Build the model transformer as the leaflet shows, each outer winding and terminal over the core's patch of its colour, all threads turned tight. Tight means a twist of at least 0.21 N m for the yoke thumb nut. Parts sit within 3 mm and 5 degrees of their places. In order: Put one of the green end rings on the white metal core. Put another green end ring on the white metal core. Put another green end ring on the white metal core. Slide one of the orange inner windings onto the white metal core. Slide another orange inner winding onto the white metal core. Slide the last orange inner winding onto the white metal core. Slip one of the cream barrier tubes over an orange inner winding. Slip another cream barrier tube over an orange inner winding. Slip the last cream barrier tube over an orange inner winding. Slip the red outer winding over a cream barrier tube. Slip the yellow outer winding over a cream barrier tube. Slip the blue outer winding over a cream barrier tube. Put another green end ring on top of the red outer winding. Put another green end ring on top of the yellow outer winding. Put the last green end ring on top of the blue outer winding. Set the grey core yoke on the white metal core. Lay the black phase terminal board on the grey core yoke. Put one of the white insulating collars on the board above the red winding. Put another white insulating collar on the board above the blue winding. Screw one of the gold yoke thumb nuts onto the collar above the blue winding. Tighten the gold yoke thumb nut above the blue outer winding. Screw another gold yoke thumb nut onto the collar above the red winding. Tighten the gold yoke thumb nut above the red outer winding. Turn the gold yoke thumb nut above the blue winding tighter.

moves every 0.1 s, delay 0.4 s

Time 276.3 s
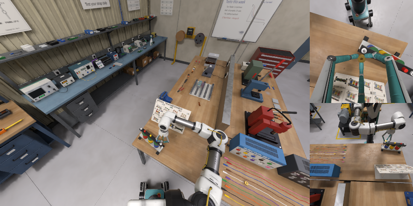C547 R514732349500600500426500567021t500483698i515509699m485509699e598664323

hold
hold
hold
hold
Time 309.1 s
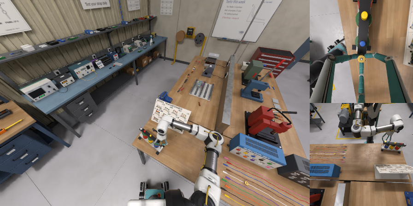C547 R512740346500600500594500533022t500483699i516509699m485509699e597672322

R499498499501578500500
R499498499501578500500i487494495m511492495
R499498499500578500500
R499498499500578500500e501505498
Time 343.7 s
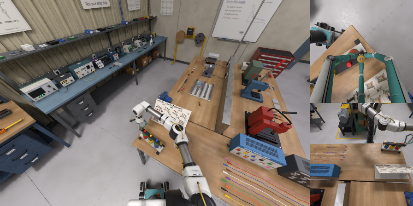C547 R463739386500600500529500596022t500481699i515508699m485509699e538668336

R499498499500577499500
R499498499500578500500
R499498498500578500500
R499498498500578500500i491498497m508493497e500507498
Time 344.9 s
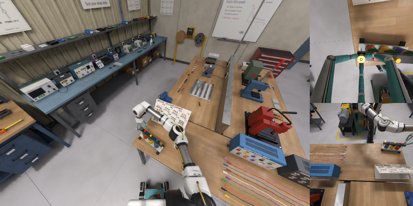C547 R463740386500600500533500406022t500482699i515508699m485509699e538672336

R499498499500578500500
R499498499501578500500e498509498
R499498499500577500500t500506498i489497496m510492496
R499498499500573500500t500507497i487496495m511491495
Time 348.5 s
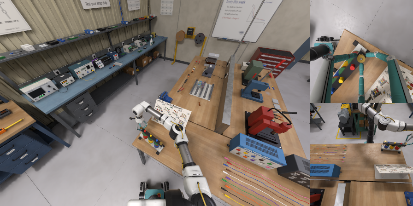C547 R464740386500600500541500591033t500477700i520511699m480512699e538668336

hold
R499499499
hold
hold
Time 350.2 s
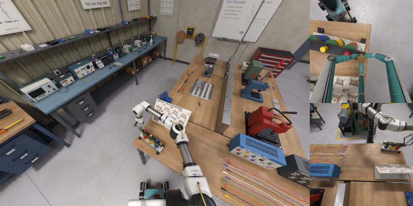C547 R464740386500600500444500583022t500482699i516509699m485509699e538667336

R499498499500576499500
R499498499500577499500
R499498499500577500500
R499498499501578500500i487496496m509492496
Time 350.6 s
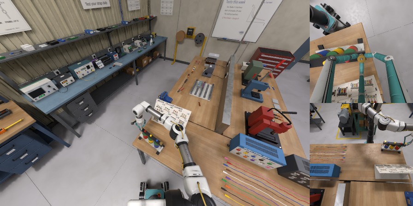C547 R463740386500600500489500599022t500482699i516508699m486509699e538668336

R500498499501578500500
R500498499500578500500
R500498499500578500500
R500498499500578500500e498506499
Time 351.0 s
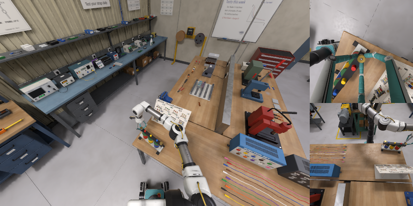C547 R464740386500600500573500569022t500483699i516508699m485509699e538669336

R499498499500578500500
R499498498500577500500
R499498498500577499500
R499498498500577499500i489494496m512492496
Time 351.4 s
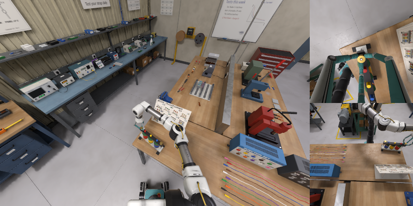C547 R464740386500600500600500492022t500483699i515508699m485509699e538670336

R499498498500578500500
R499498498500578500500
R499498498500578500500
R499498498500578500500
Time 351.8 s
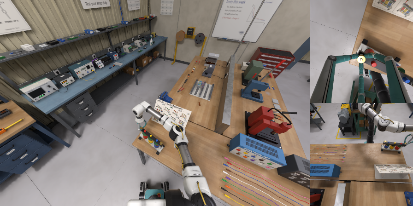C547 R464740386500600500569500427022t500483699i514509699m484509699e538671336

R499498498500578500500e496507499
R499498499500578500500i487495495m510491495
R499498499500578500500
R499498499500578500500
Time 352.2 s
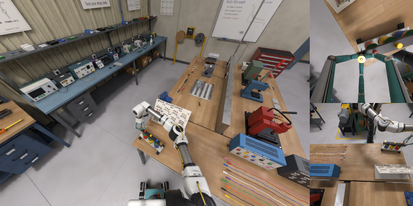C547 R464740386500600500492500400022t500483699i515508699m485509699e538672336

R499498499500577500500
R499498499500573500500
R499498499500565500500t500507498i490496497m508493497
R499498499500546500500t500502499i496499499m502498499
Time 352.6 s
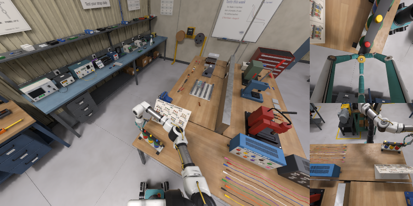C547 R464740386500600500420500439022t500483699i515508699m485509699e537674335

R499499499500523500500t500499500i501500500m499500500
R499499499500493500500t500499500i501501500m499501500
R499499499500467500500t500499500i501501500m498501500
R499499499500446499500t500498500i501502500m498501500
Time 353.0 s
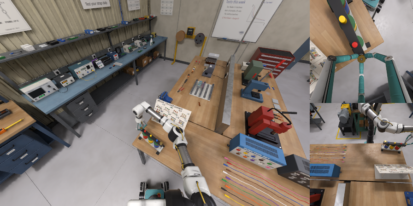C547 R464740386500600500401500514022t500483699i515508699m485509699e537676335

R499499499500433499500t500497500i502502500m498501500
R499499498500427500500t500497500
R499499498500424500500i502501500m498501500
R499499498500423500500t500499500
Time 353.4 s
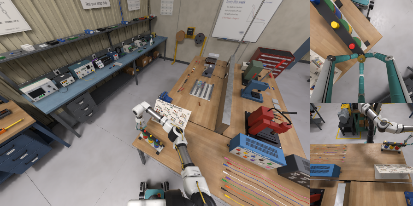C547 R463740386500600500402500522026t500481699i517509699m483510699e537676335

R499499499500422500500e499498500
R499499499500422500500m499500501
R499499499500422500500
R499499499500423500500
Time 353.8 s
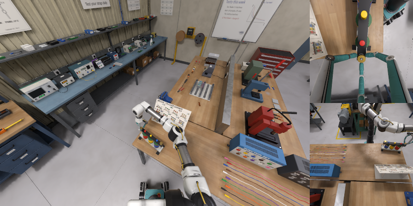C547 R464740386500600500413500450031t500477699i519511700m481511699e537674335

R499499499500423500500
R499499499500423500500
R499499498500422500500
R499499499500422500500
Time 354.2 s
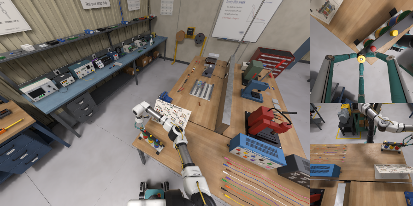C547 R463740386500600500480500402034t500477699i520511700m480512700e537673336

R500499499500422500500
R499499499500422500500
R499499499500423500500
R499499498500423500500
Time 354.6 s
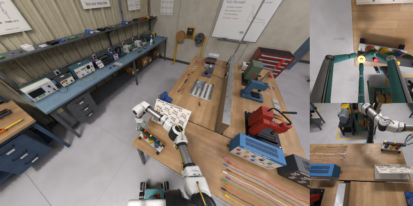C547 R463740386500600500559499419033t500477699i520511700m480512700e537671336

R499499498500423500500
R499499498500422500500
R499499499500422500500
R499499499500422500500e499501500
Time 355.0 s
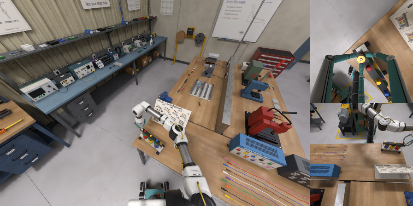C547 R464740386501600500599499490033t500477699i520511700m480512700e537669336

R499499499500422500500
R499499498500422500500
R499499498500423500500
R499498498500428500500
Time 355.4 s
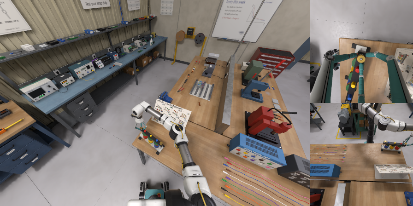C547 R463740386500600500574500567033t500477699i520511700m480512700e538668336

R499499499500435499500
R499499499500454499500
R499499499
R499499499500489500500
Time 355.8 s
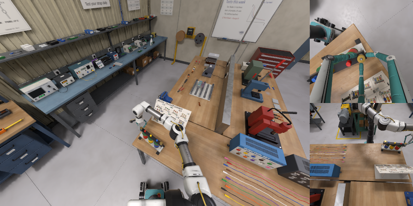C547 R463740386500600500500500600033t500477699i520511700m480512700e538668336

hold
hold
hold
Rt500502500i497499500m503498500
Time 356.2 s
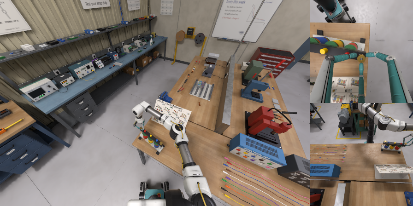C547 R464740386500600500446500584033t500477699i520511700m480512700e538667336

Rt500508500i492496500m508495500
Rt500512500i489494500m511494500
Rt500502500i497498499m503498499
Rt500507496i489493495m510494495
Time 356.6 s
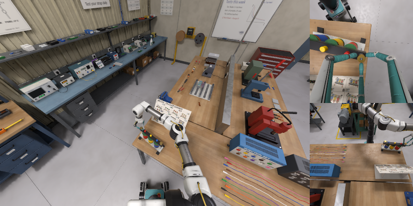C547 R464740386500600500443500582033t500477699i520511700m480512700e538667336

Rt500514494i481489491m518489491
R499499499500503500500t500514495i482490492m517491493
R499498498500516500500t500513496m516492494
R499498498500532500500i483490493
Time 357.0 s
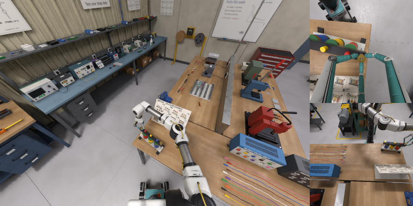C547 R464740386500600500443500582024t500481700i516509700m485509700e538667337

R499498498500550500500
R499498498500563500500
R499498498500571500500
R498498499500574500500
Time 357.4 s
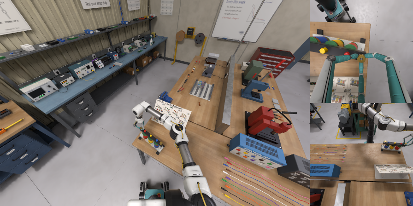C547 R464740386500600500455500589021t500482699i515509699m486507699e538667336

R498498499500575500500
R498498499500576500500e497506499
R499498499500576500500t500515495i480489492m518490492
R499498499501576500500t500517494i478487490m521488491
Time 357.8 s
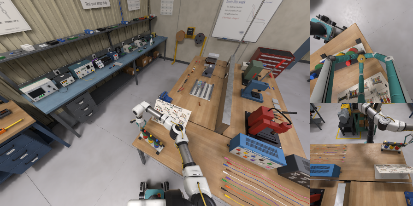C547 R464740386500600500514500599021t500482699i515509699m486508699e538668336

R499498499501576500500t500519493i475486489m524487489
R499498500501576500500
R499498500500576500500t500518494
R499497500500576500500i476485489
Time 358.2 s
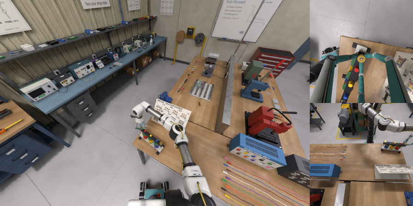C547 R463740386500600499581500558021t500482699i515509699m486508699e538669336

R500497500500576500500
R500497500500576500500
R500497500500576500500
R500497499500575500500
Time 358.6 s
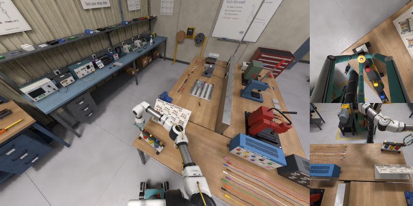C547 R463740386500600500598500480020t500483698i515509699m486507699e538670336

R500497499500570499500e497506498
R500498499500562499500t500514496i477490491m518486492
R500498499500549499500t500510497i479497493m512485494
R500498498500539500500t500512496i475500492m512480492
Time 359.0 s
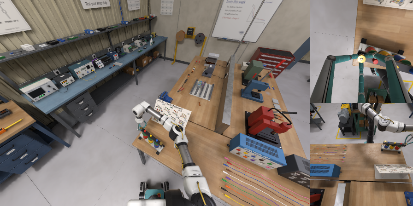C547 R463740386500600500553500415021t500483698i516508699m487509699e538671336

R500497498501531500500t500515495i472501491m513475491
R499497498500527500500t500517494i469502489m514470489
R497497498500521500500i472505491m513468489
R496497499500516500500i473507491m512466489
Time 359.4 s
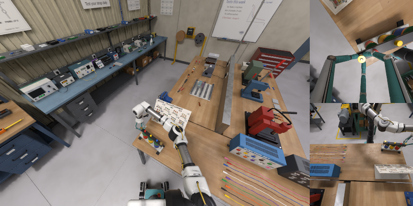C547 R464740386500600500491500400021t500484698i517501698m491515699e537673335

R496498500501512500500m512466489
R496498500501510500500i474506492
R496498500501509500500
R496498501500509500500t501517494i475507492
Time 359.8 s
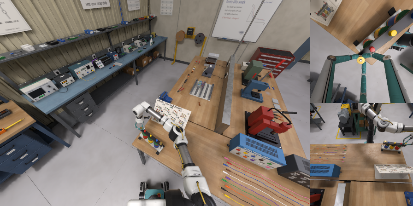C547 R464740386500600500464500407018t500484698i512502697m491516699e537673336

R496498501500509500500
R496498501500509501500
R496498501501509501500
R496498501501509501500
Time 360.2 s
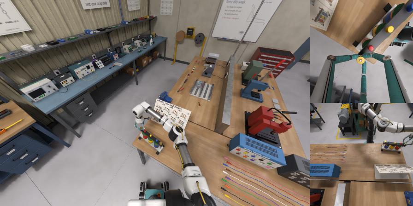C547 R464740386501600500454500411018t500484698i512502697m492516698e537674336

R498499499500498500500
hold
hold
hold
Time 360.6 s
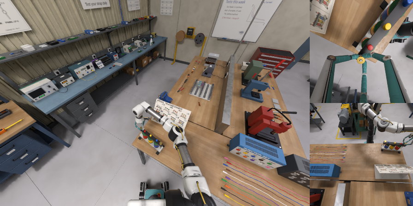C547 R463740386500600500446500416018t500484698i512502697m494517698e536674336

hold
R499499499
hold
hold
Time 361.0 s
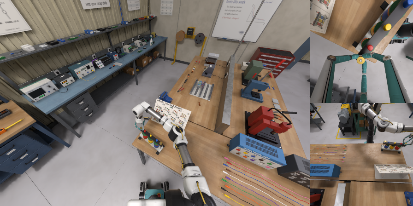C547 R464741386501600499449500414017t500484698i512502697m493516698e537674336

hold
R499499499
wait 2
Rt501517494m510465489
Rt501512496i483502495m513481492
R498499499t500503499i495501499m502493499
R498498499501500500500t500499500i500501500m499500500
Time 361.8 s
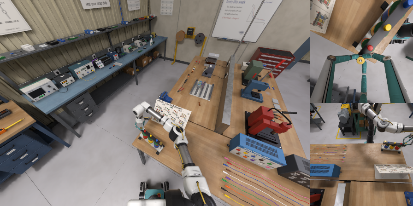C547 R464741385500600499449500414017t500484698i511503697m493517698e538674336

R497493499t500498500i501501500m498500500
R499487498t500498500i501502500m498500500
R502477495500499500500t500498500i501502500m497500500
R509471491500497500500t500494500i506506500m491501500
R520471483500494500500t500494501i508507501m489498500
R530476474500491500500t500495501i507507501m491496500
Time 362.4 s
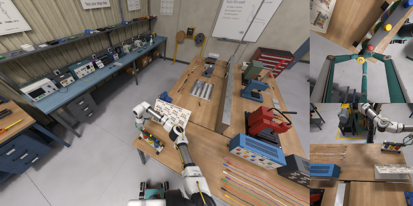C547 R464740385500600500449500414022t500482698i514503698m491519699e538674336

R541485466500488500500i504504501
R547493460499485500500i502502501m498497501
R551499457499484499500i501501501
R553502455499483499500t500499501e565502489
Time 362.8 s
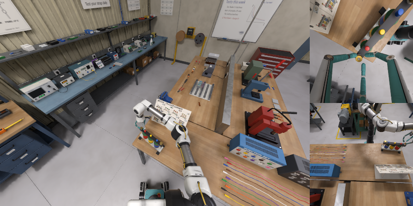C547 R469731382500600501454501411036t500475699i521511698m480516699e546671336

R553502455499483499500m499499500e565498486
R553502455499484499500e563498483
R553503455499484499500e562501479
R551503456499484499500
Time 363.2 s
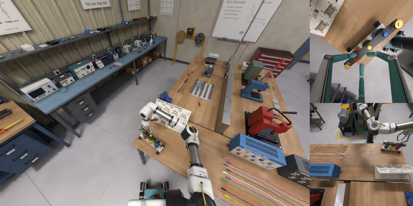C547 R482730371500600501467501406039t500475699i523513699m478514700e560672335

R547504459499485499500
R540504464499487500500
R529504473499490500500
R519503482
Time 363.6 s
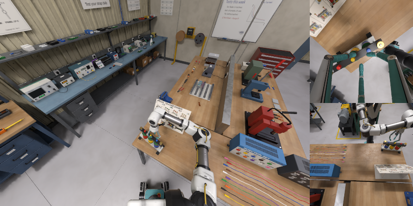C547 R501731356500600501486501401040t500474700i523513699m477513700e585672329

R509501490499496499500
hold
hold
hold
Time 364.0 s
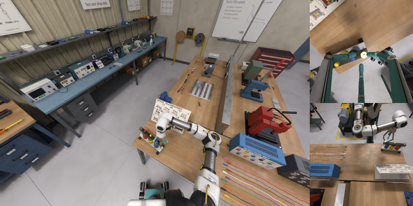C547 R512732347500600501498501400040t500474700i523513699m477513700e596673323

hold
R499501499500501500500
R499503499
R498508499
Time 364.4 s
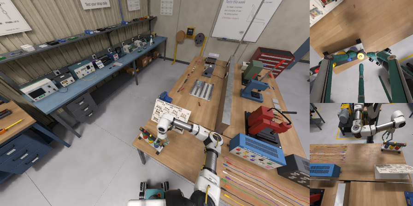C547 R513733346500600500500500400040t500474700i523513699m477513700e597673322

R498512500
R497515500
R497515500
R498512499
R498508499
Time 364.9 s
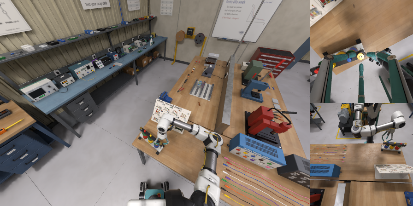C547 R513734346500600500500500400040t500474700i523513699m477513700e597674322

R498505499
hold
hold
Rt500504500i497499500m503499500
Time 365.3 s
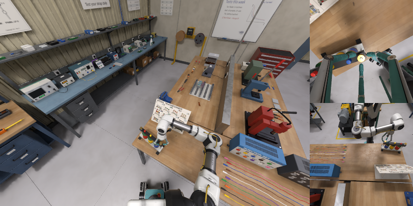C547 R512739346500600500499500400040t500474700i523513699m477513700e597676322

Rt500509500i493496500m508496500
Rt500513500i490494500m511494500
Rt500512500i490494500m511494500
Rt500501500i499500500m500500499
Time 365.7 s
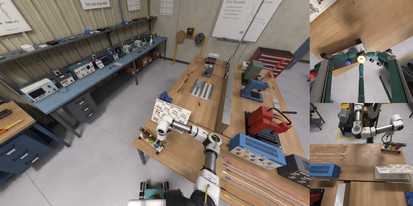C547 R512740346500600500500500400040t500474700i523513699m477513700e596677322

Rt500509496i490495496m510493495
Rt500517493i481489491m520487491
Rt500523491i474484488m528483488
R499498498
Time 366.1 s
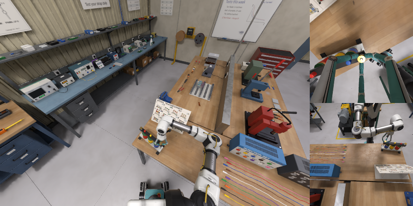C547 R512740346500600500500500400023t500483701i516509700m484510701e597677322

Rt500521492
Rm525483489
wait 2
R499498498500508500500
R499498499500516500500
R499498499500522500500
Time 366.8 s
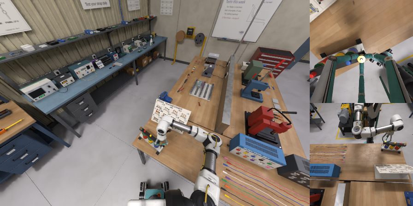C547 R512740346500600500500500400020t500484699i514509699m485510699e597677322

R499498499500524500500
R500498498500525500500i474486489m523481489
R500498498500526500500
R500498498500526500500i473488489m521479489
R500498498500526500500
